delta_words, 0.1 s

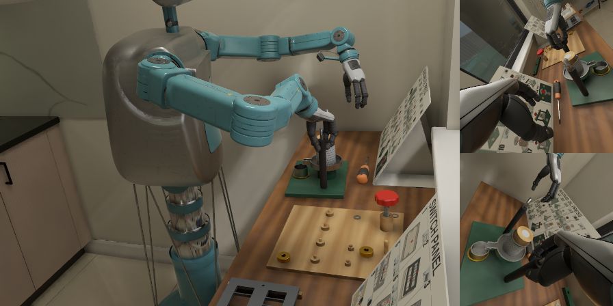R 205 520 1218, 0 100 0, 86 0 51, 12, tips 15 32 124, 24 60 125, 6 59 125. L 362 478 1463, 0 100 0, -23 0 97, 58, tips 15 -10 125, 24 -83 125, 7 -83 126. Base. Camera 680, -5 39 92, 99 12 0

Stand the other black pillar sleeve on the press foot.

R down 4 close 12t501513496i499492498m500494498 L up 1 open 1t500500500i500500500m500500500 B500500500
